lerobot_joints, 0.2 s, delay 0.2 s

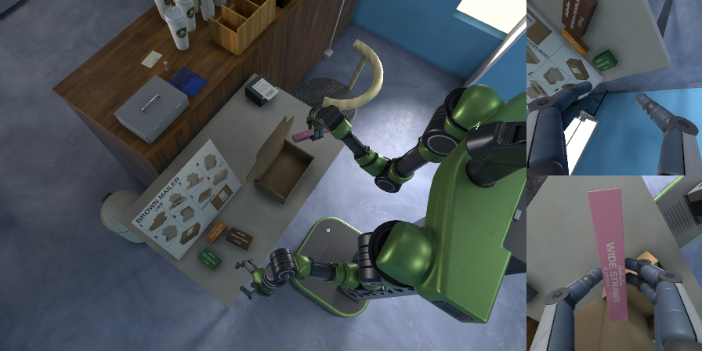R joints -1 -3 124 -23 -87 -150, 472 -261 922, 0 -1 -100, -81 58 -1, 25, tips 0 -22 145, 12 21 147, -12 21 146. L joints 30 -19 141 -28 -97 -69, 371 420 965, 63 18 -76, -62 70 -35, 61, tips 0 40 145, 12 -39 146, -12 -39 146. Torso joints 634. Base. Camera 284 496 2170, 19 -34 -92, -83 -56 4
{"right_j1.pos": -0.5, "right_j2.pos": -2.6, "right_j3.pos": 123.9, "right_j4.pos": -22.7, "right_j5.pos": -87.0, "right_j6.pos": -149.8, "right_grip.pos": 20, "right_thumb_x.pos": 0.0, "right_thumb_y.pos": -21.6, "right_thumb_z.pos": 145.2, "right_index_x.pos": 11.5, "right_index_y.pos": 20.6, "right_index_z.pos": 146.7, "right_middle_x.pos": -11.5, "right_middle_y.pos": 20.9, "right_middle_z.pos": 146.4, "left_j1.pos": 29.6, "left_j2.pos": -19.1, "left_j3.pos": 141.3, "left_j4.pos": -28.2, "left_j5.pos": -97.1, "left_j6.pos": -69.3, "left_grip.pos": 49, "left_thumb_x.pos": 0.0, "left_thumb_y.pos": 39.7, "left_thumb_z.pos": 145.3, "left_index_x.pos": 11.5, "left_index_y.pos": -38.7, "left_index_z.pos": 146.4, "left_middle_x.pos": -11.5, "left_middle_y.pos": -38.6, "left_middle_z.pos": 146.5, "t1.pos": 633.5, "forward.pos": 0.0, "left.pos": 0.0, "turn_left.pos": 0.0}

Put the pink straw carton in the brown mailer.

{"right_j1.pos": -15.3, "right_j2.pos": -1.0, "right_j3.pos": 122.3, "right_j4.pos": -18.2, "right_j5.pos": -85.0, "right_j6.pos": -155.4, "right_grip.pos": 8, "right_thumb_x.pos": 0.0, "right_thumb_y.pos": -13.5, "right_thumb_z.pos": 142.9, "right_index_x.pos": 11.5, "right_index_y.pos": 12.9, "right_index_z.pos": 144.7, "right_middle_x.pos": -11.5, "right_middle_y.pos": 14.3, "right_middle_z.pos": 144.6, "left_j1.pos": 29.7, "left_j2.pos": -19.1, "left_j3.pos": 141.3, "left_j4.pos": -28.2, "left_j5.pos": -97.0, "left_j6.pos": -69.4, "left_grip.pos": 49, "left_thumb_x.pos": 0.0, "left_thumb_y.pos": 39.7, "left_thumb_z.pos": 145.3, "left_index_x.pos": 11.5, "left_index_y.pos": -38.2, "left_index_z.pos": 146.6, "left_middle_x.pos": -11.5, "left_middle_y.pos": -38.9, "left_middle_z.pos": 146.5, "t1.pos": 633.5, "forward.pos": 0.0, "left.pos": -0.1, "turn_left.pos": 0.0}
